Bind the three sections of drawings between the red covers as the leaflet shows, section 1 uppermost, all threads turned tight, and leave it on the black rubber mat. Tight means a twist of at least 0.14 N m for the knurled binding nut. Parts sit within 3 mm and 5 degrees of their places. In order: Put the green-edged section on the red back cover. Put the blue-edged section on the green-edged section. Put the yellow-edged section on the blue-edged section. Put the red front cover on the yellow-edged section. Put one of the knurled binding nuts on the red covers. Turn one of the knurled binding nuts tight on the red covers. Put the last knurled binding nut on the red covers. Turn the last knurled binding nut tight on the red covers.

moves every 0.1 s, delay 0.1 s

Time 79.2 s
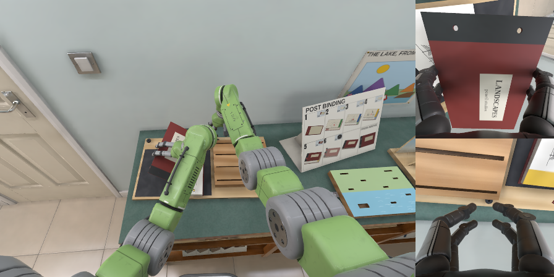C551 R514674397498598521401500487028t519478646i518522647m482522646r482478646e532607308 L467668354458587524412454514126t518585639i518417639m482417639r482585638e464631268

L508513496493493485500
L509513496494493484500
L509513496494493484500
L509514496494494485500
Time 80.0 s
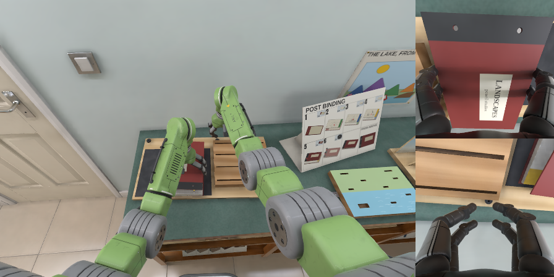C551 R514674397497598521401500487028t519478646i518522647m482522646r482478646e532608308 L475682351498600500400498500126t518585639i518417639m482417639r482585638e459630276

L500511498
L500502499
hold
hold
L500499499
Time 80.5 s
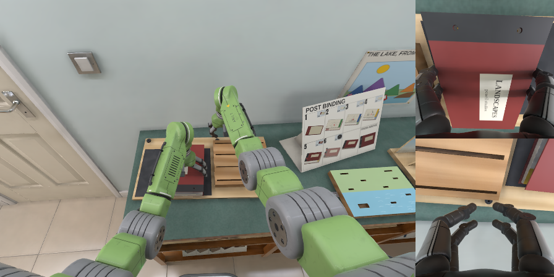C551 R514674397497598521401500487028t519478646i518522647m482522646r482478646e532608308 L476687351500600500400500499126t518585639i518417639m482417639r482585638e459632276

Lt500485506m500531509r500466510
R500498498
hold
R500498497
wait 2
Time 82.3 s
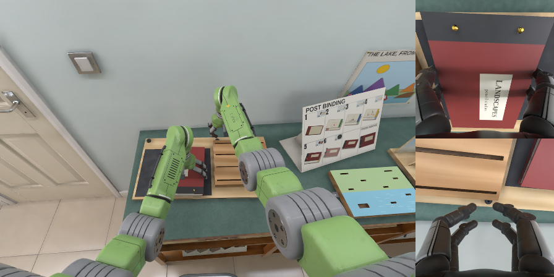C551 R514674397498598521401500487028t519478646i518522647m482522646r482478646e532608307 L476691350500600500400500500126t518585639i518417640m482417639r482585638e458633274

Re500500502 Le501501503
R500498499e500502502 Le500503503
Re500505502 L500498499e500506503
Re500509502 Le501509504
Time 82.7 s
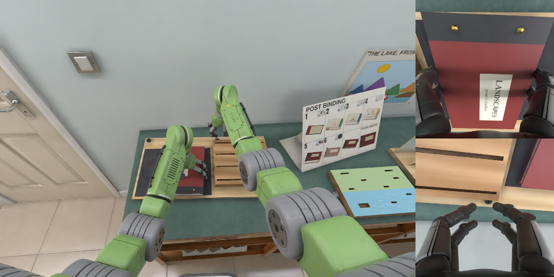C551 R514673397497598521401500487028t519478646i518522647m482522646r482478646e532608308 L476690350500600501400500500126t518585639i518417640m482417639r482585638e458633275

R501498498e500511502 Le501510504
Re500510502 Le501510505
Re500508502 Lt500486506m500532510r500465511e501508505
Re499506503 L500499499e501507505
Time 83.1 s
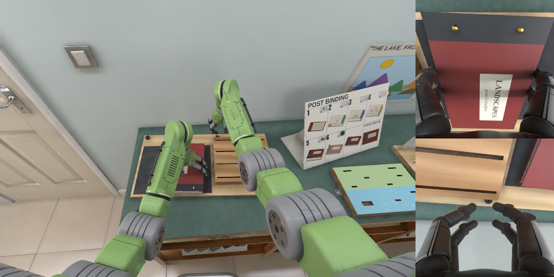C551 R514667397497598522401500487028t519478646i518522647m482522646r482478646e532608307 L476684350500600501400500500126t518585639i518417640m482417639r482585638e459632275

Re499505503 Le501506504
Re499504503 Le501505504
Re499503503 Le501505504
Re499503502 Le501504504
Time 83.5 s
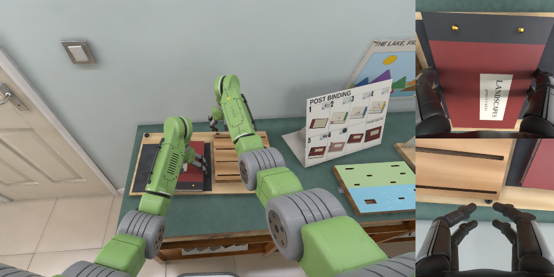C551 R514663397498598521401500487028t519478646i518522647m482522646r482478646e532608308 L476679350500600501400500500126t518585638i518418640m482417640r482585638e459631276

Re499503502 Le501503504
Re499502502 Le501503504
Re499501502 Le501503504
Re500501502 Lm500530509r500464511e501502503
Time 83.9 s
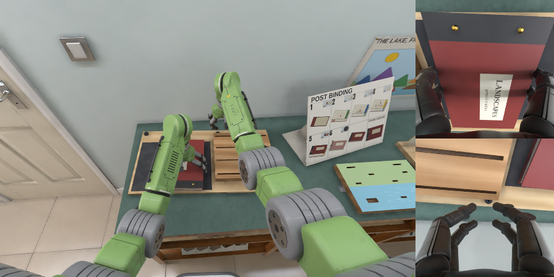C551 R514660397497598521401500487028t519478646i518522647m482522646r482478646e532607308 L476677350500600501400500500126t518585638i518418640m482417640r482585638e459630276

Re500501502 Le501501503
Re500500502 Le501502503
Re499500502 Le501501503
R500500498e499500502 Le501501503
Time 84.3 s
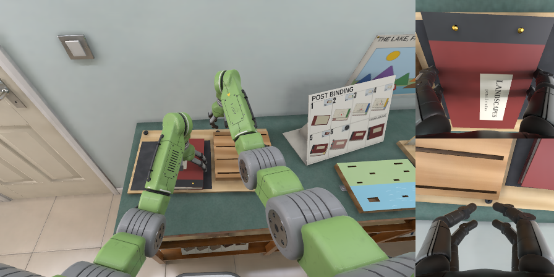C551 R514658397497598522401500487028t519478646i518522647m482522646r482478646e532607308 L476675350500600501400500500126t518585638i518418640m482417640r482585638e459630276

Re500500502 Le501501503
hold
hold
Re500498502 Le501500503
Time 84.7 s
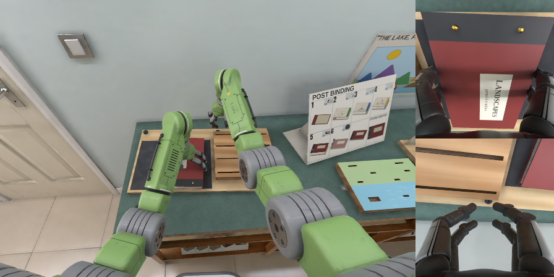C551 R514658397497598521401500487028t519478646i518522647m482522646r482478646e532607308 L476674351500600501400500500126t518585638i518418640m482417640r482585638e459630276

Re500499502 Le501500503
hold
hold
Re500498502 Le501500502
Li500529509r500463511
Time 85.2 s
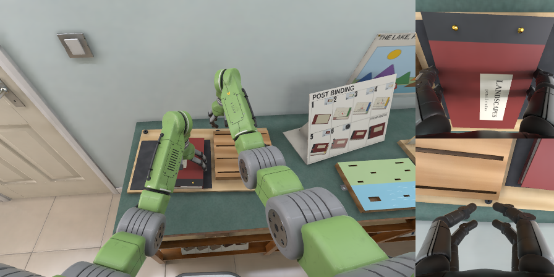C551 R514657397498598521401500487028t519478646i518522647m482522646r482478646e532607308 L476674351500600501400500500126t518585638i518418640m482417640r482585638e459629277

hold
Re500498502 Le501500503
Re500499502 Le501500503
hold
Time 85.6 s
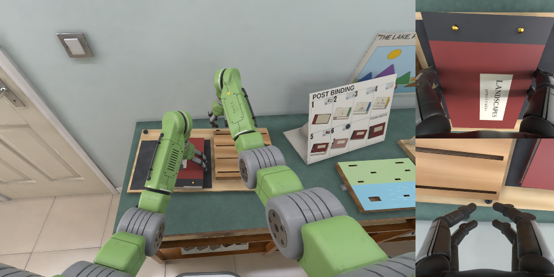C551 R514657397497598521401500487028t519478646i518522647m482522646r482478646e532606308 L476674351500600501400500500126t518585638i518418640m482417640r482585638e459629277

hold
Re500498502 Le500500502
hold
hold
hold
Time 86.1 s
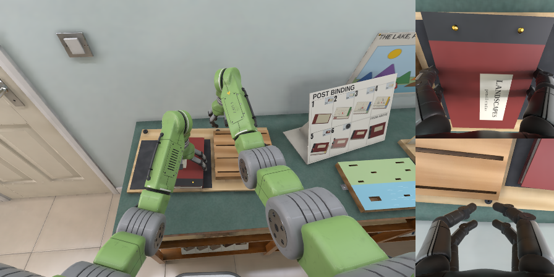C551 R514657397498598521401500487028t519478646i518522647m482522646r482478646e532607308 L476673351500600501400500500126t518585638i518418640m482417640r482585638e459629277

hold
hold
hold
Lr500462511
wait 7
R497505505502500500500 L500500499t500491504i500517507m500517507r500477509
R493511512503499501500 Lt500499501i500503502m500503502r500496502
R492516512503499501500 L500500499t500501500i500499500m500499500r500501500
R494519509 L500500499t500502499i500499499m500499499r500501499
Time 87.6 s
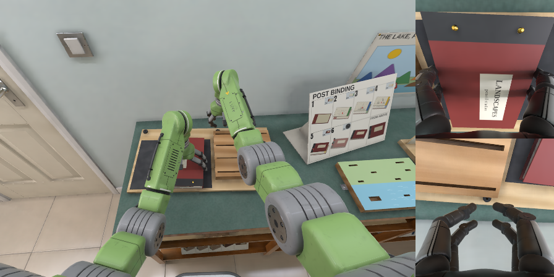C551 R512660401497597524401500486028t519478646i518522647m482522646r482478646e531604310 L476674351500600501400500500126t518587638i518416639m482415639r482587638e459629277

R497519504502500501500 L500500499t500501498i500499498m500499498r500501499
R499515500 L500498499t500502498i500498499m500498499r500502499
R500514498 L500487499t500508493i500490495m500490495r500510495
R500511499 L498476499t500511492i500486493m500486493r500512493
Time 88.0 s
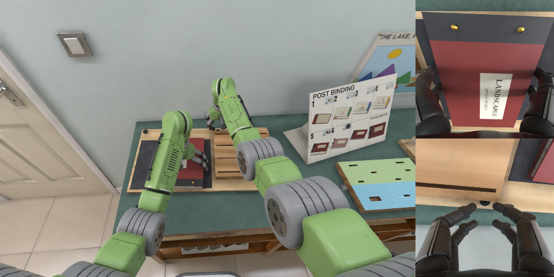C551 R511669403496597525401500486028t519478646i518522647m482522646r482478646e531601311 L475672351500600501400500500126t518591634i518411637m482411637r482592635e459629277

R500510498 L488467502500500498500i500488493m500489493
R501506498e501496502 L475463506499500496500t500505497m500494496e489475511
R500501498e500497503 L461470510499500494500i500497498m500497498r500502499e482472512
L455481512499500493500r500502499e478478513
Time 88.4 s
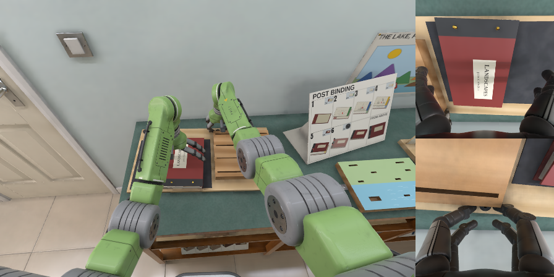C551 R511672403496597525401499486028t519478646i518522647m482522646r482478646e530600312 L465658354506600501400506500126t518600628i518399630m482399630r482600630e454620280

Re499498502 L461489510499501494500e481483511
L473492507500501496500e487489509
L487496503e494496506
Le499499503
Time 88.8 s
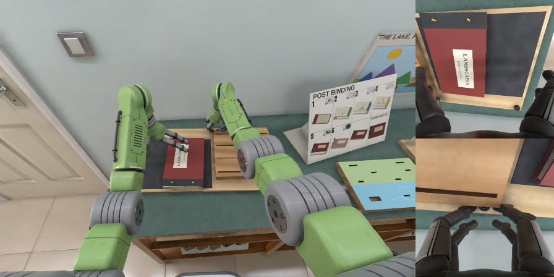C551 R511672403496597526401500486028t519478646i518522646m482522646r482478646e531601312 L454655357513599500401513501126t518600628i518399629m482399629r482601629e449615283

L501499499
hold
hold
hold
hold
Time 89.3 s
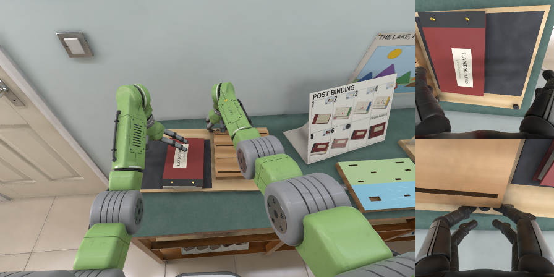C551 R511673403496597526401499486028t519478646i518522647m482522646r482478646e531601312 L453655357513599500401513501126t518600628i518399629m482399629r482601629e448615283

R501500497
hold
hold
Rt500504500i500495500m500495500r500504500 Lt500495504i500506503m500506503r500494503
Lt500489509i500512507m500512507r500488507
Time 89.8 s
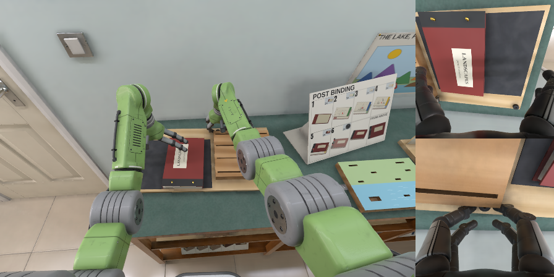C551 R511673403496597526401499486027t519479646i518522647m482521646r482478646e531601312 L453655357513599500401513501126t518599629i518400631m482400631r482600631e448615283

Rt500504500m500495500r500504500 Lt500489509i500512508m500512508r500488508
Rt500504500i500495500m500495500r500504500 Lt500488509i500512508m500512508r500488508
Rt500504500i500495500r500504500 Lt500488508i500511507m500511507r500489507
Rt500505498i500491497m500492497r500508497 Lt500488507i500513508m500513508r500487508
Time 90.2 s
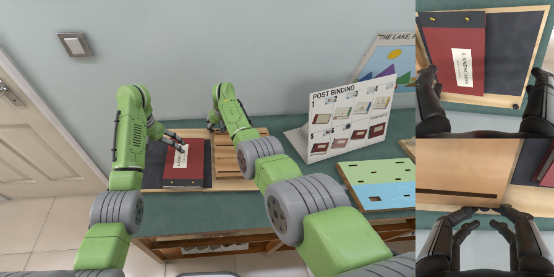C551 R511672403496597525401499486019t519484647i518519647m482515647r482484646e531601312 L453655357513599500401513501126t518584641i518415640m482415640r482585640e448615283

Rt500515493i500475489m500478489r500522490 Lt500490506i500512507m500512507r500488507
Rt500523488i500464480m500469481r500531482 Lt500492503i500511504m500512504r500489504
Rt500521489i500468482m500478487r500522487 Lt500494502i500512502m500512502r500488502
Rt500519492i500472487m500484492r500516492 Lt500494500i500511500m500511500r500489500
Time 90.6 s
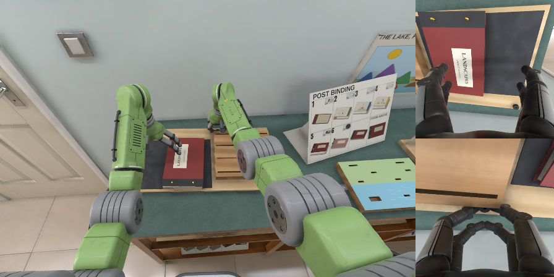C551 R511673403496597525401499486014t519486645i518516646m482504642r482494642e531601312 L453655357513599500401513501125t518572647i518431647m482431647r482570647e448615283

Ri500472487m500483492 Lt500495500i500512500m500511500r500488500
Rt500519491i500471486m500482491r500517491 Lt500495500i500511500m500511500r500489500
Rt500519491i500472486m500483491r500517491 Lt500491500i500512500m500512500r500488500
Rt500515493i500476489m500488493r500513494 Lt500490500i500512500m500512500r500488500
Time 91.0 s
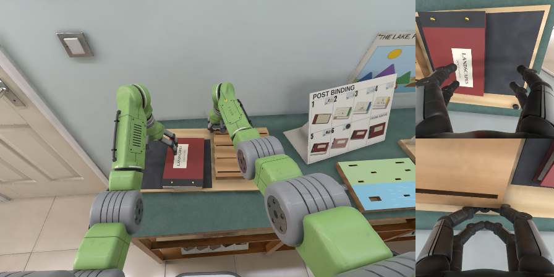C551 R511673403496597526401500486014t519486646i518516646m482504642r482494642e531601312 L453655357513599500401513501102t518564647i518445647m482445647r482555647e448615283

Ri500477490m500488494 Lt500490500i500512500m500512500r500488500
Rt500515494r500512494 Lt500491500i500512500m500512500r500488500
Rm500489494 Lt500491500i500512500m500512500r500488500
Rt500514494i500478491m500490495r500511495 Lt500491500i500512500m500512500r500488500
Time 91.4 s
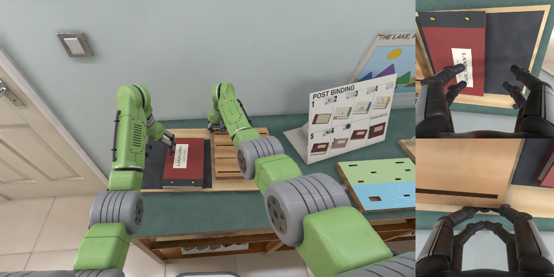C551 R511673403496597525401500486015t519485646i518516646m482504642r482493643e531601312 L453655357513599500401513501075t518551647i518460647m482460647r482540647e448615283

Lt500490500i500512500m500512500r500488500
Rt500513495i500480492m500491496r500510496 Lt500490500i500512500m500512500r500488500
Rm500492496r500509496 Lt500490500i500511500m500511500r500489500
Rt500512495i500481492 Lt500488500i500505500m500505500r500495500
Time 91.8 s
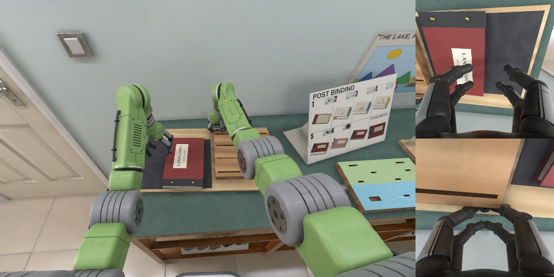C551 R511673403496597525401500486015t519485646i518516646m482505643r482493643e531601312 L453655357513599500401513501051t518540647i518472647m482472647r482528647e448615283

R501500498m500493496r500508496 Lt500488500i500504500m500504500r500496500
Rt500511495i500482493m500493497r500507497 Lt500488500
Ri500483494 Lt500493498i500513496m500514496r500486496
Rm500493497 Lt500498500i500501500m500501500r500499500
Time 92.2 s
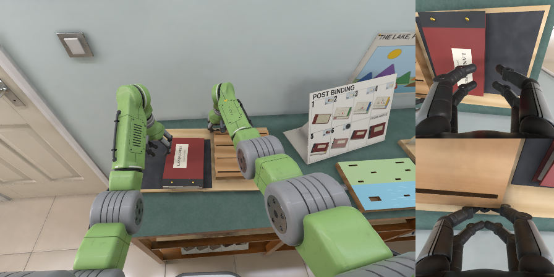C551 R511673403496597525401500486015t519485646i518516646m482505643r482493643e531601312 L453655357513599500401513501031t518525647i518478647m482478647r482522647e448615283

R501494498t500512495i500482493 L494498499t500498500
R501482498m500492496r500508496 L483496499
R500470495500494499500t500510496i500483493m500494497r500506497 L476495498
R498464487500484499500t500509497i500485494m500496498r500504498 L475494498
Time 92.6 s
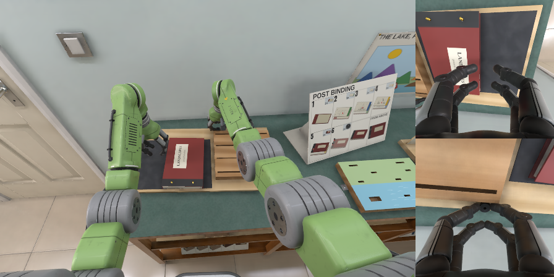C551 R511668402496597525401500485016t519485646i518516646m482505643r482493643e531602311 L448654357513599500401513501027t518522646i518479647m482479647r482521647e446614283

R496470479500473500500t500511496i500483493m500494497r500506497 L482495498
R494485472500461500500t500512495i500482492m500492496r500508496 L492497498
R493496469500454500500i500482493r500508497
R493500469499453500500i500483493m500493497r500507497
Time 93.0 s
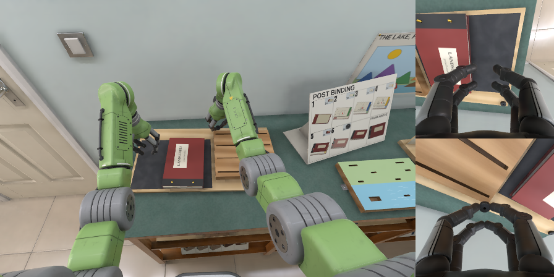C551 R508658393485597522419501442015t519485646i518516646m482505643r482493643e533611306 L442652357513599500401513501027t518522646i518479647m482479647r482521647e444613284

R492500469499452500500
R491500468499452500500
R491499468499452500500
R491499468500452500500
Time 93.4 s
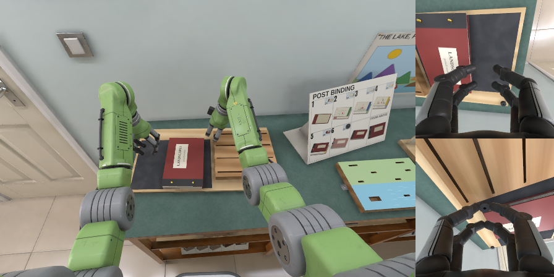C551 R504658379475597506476500403015t519485646i518516646m482505643r482493643e535616301 L442653357513599500401513501027t518522646i518479647m482479647r482521647e443613283

R491499468500452500500
R491500468499452500500
R491500469499452500500
R490499468499452500500
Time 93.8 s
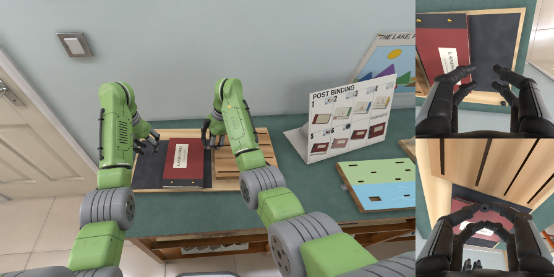C551 R500658365477597489546501411015t519485646i518516646m482505643r482493643e533616299 L442653357513599500401513501027t518522646i518479647m482479647r482521647e443613284

R489499468499452500500
R489499468499452500500
R490499467500452499500
R491499467500452499500
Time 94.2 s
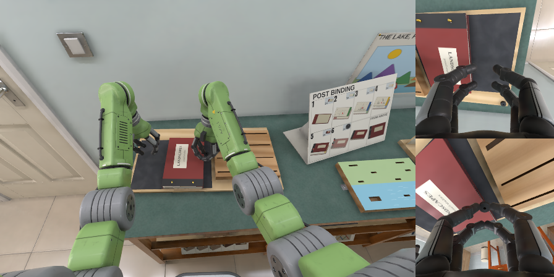C551 R496658351490597476593500464015t519485646i518516646m482505643r482493643e529612295 L442653357513599500401513501027t518522646i518479647m482479647r482521647e444613284

R490500467499452500500 L501499499
R490500467499453500500
R491500467499454499500
R492499469500457499500
